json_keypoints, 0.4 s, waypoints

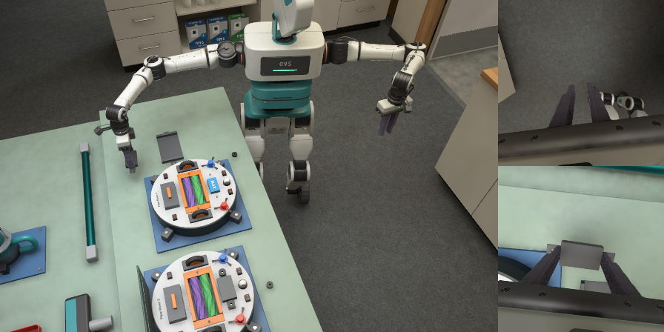R 382 -666 98, 0 -1 -100, -98 -20 0, 81. L 382 399 208, 0 0 -100, 32 -95 0, 25. Base. Camera 1573 -201 1440, -64 2 -77, 4 100 -1
{"right": {"points": [382.8, -665.4, 218.2, 432.0, -656.1, 98.0, 333.0, -676.1, 98.4]}, "left": {"points": [382.6, 399.1, 327.6, 389.7, 377.7, 207.6, 375.1, 420.5, 207.6]}, "base": [0.0, 0.0, 0.000]}

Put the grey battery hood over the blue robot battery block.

{"right": {"points": [441.8, -536.6, 268.4, 485.8, -526.9, 148.2, 396.8, -546.4, 148.6]}, "left": {"points": [382.4, 399.2, 327.6, 389.8, 377.6, 207.7, 375.1, 420.3, 207.6]}, "base": [-0.1, -0.1, 0.000]}
